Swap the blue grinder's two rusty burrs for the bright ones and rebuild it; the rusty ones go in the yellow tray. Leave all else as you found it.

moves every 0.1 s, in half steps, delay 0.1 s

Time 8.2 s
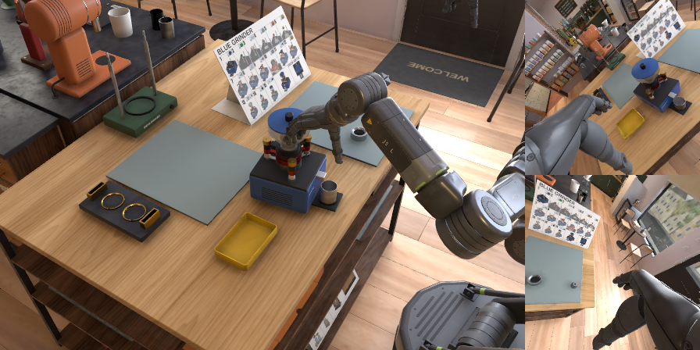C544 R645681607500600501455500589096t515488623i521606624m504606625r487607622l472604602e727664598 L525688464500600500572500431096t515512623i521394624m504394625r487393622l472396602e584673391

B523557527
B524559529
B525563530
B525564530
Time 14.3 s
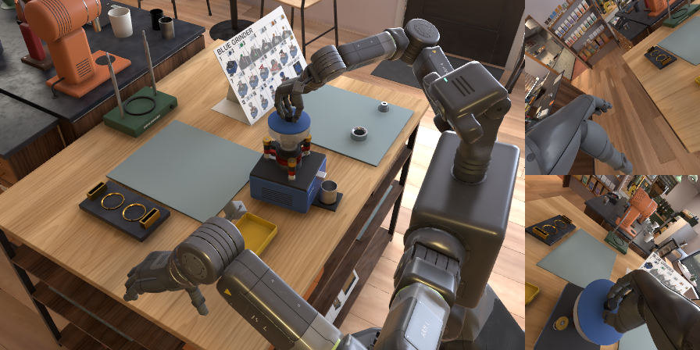C544 R515717537500600500422500563019t515529624i521563625m504562625r488559622l472561609e603677562 L456688371500600500589500454096t515512623i521394624m504394625r487393622l472396602e535672319

R502474504500502500500t500509498i500496499m500497499r500499500e502482494
R509460515500508500500t501518494i499490496m500494498
R522456533500512500500t502517494i499488496m500493498
R538472560500516500500t502519493i499487496
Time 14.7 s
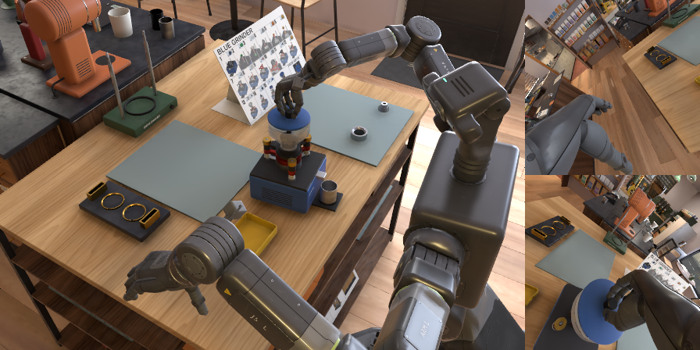C544 R516714538500600500424500565016t515532624i521563625m504563625r488557622l472559609e604674562 L456688371500600500589500454096t515512623i521394624m504394625r487393622l472396602e535672319

R554494583500518500500t502521492i500486495m501493497
R561510596500518500500t502523491i500484495m501492497
R563516598500518500500i499484494e571526513
R558522594500518500500t502524490i498483494m500490496r500498500l500498500
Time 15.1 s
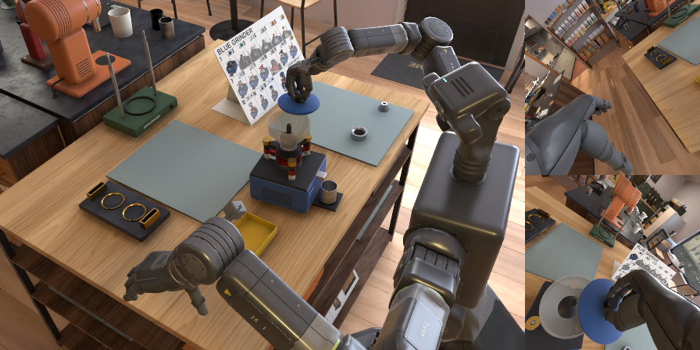C544 R526711555500600500433500574014t516533624i522563625m504562625r488557622l472559609e618679565 L456688371500600500589500454096t515512623i521394624m504394625r487393622l472396602e535672319

R558530592502520500500
R556542588502520500500
R554550585500520500500
R552556583500518500500
